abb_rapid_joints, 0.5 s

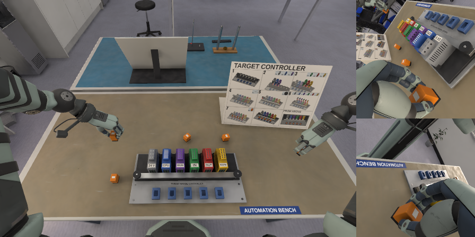R joints 126 37 -33 72 -67 -74 -108, 388 -444 974, 1 1 -100, -49 87 0, 17, tips 13 25 104, 20 54 105, 5 54 105, -8 36 47. L joints 134 16 -21 102 -51 -36 -88, 448 236 976, 1 0 -100, 0 100 0, 17, tips 14 -24 104, 20 -54 105, 6 -53 105, -8 -36 46. Torso joints 768. Base. Head 0 53. Camera 135 -7 1493, 60 0 -80, 0 -100 0
T_ROB_R: MoveAbsJ [125.9,36.9,-32.6,71.7,-67.4,-73.5,-108.2], vmax, fine, tool0;
T_ROB_R: g_MoveTo 17.0;
T_ROB_R: Set_thumb [13.0,24.7,104.0];
T_ROB_R: Set_index [20.0,54.5,105.1];
T_ROB_R: Set_middle [5.2,54.1,105.2];
T_ROB_R: Set_ring [-8.4,35.7,47.2];
T_ROB_L: MoveAbsJ [133.6,15.5,-21.3,101.7,-50.6,-36.2,-87.8], vmax, fine, tool0;
T_ROB_L: g_MoveTo 16.8;
T_ROB_L: Set_thumb [13.6,-23.9,104.5];
T_ROB_L: Set_index [19.9,-53.6,105.2];
T_ROB_L: Set_middle [5.9,-52.9,105.4];
T_ROB_L: Set_ring [-8.4,-36.0,46.4];
Set_torso [768.0];
Set_base [0.0,0.0,0.0];
Set_head [-0.1,52.6];

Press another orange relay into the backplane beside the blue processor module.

T_ROB_R: MoveAbsJ [125.1,38.1,-30.7,70.1,-66.6,-74.9,-107.9], vmax, fine, tool0;
T_ROB_R: g_MoveTo 2.2;
T_ROB_R: Set_thumb [14.7,40.5,98.7];
T_ROB_R: Set_index [18.8,46.2,102.3];
T_ROB_R: Set_middle [5.2,45.9,101.3];
T_ROB_R: Set_ring [-8.3,35.3,47.6];
T_ROB_L: MoveAbsJ [133.1,15.3,-20.6,100.9,-50.5,-36.3,-87.0], vmax, fine, tool0;
T_ROB_L: g_MoveTo 1.9;
T_ROB_L: Set_thumb [15.0,-41.8,98.5];
T_ROB_L: Set_index [18.7,-45.9,102.3];
T_ROB_L: Set_middle [4.5,-43.2,100.8];
T_ROB_L: Set_ring [-8.3,-36.0,46.3];
Set_base [-91.2,89.1,0.1];
